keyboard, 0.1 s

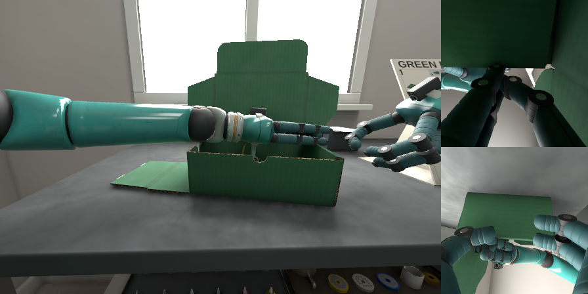R 242 80 292, -73 66 18, -14 11 -98, 40, tips 0 -29 129, 12 28 131, -12 28 131. L 188 56 357, 100 9 0, 0 2 100, 0, tips 0 -18 141, 12 -19 157, -12 -19 157. Base. Camera 153, 0 23 97, 100 0 0

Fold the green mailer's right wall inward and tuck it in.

R> f1 k1 j1 L> thumb 0 1 1
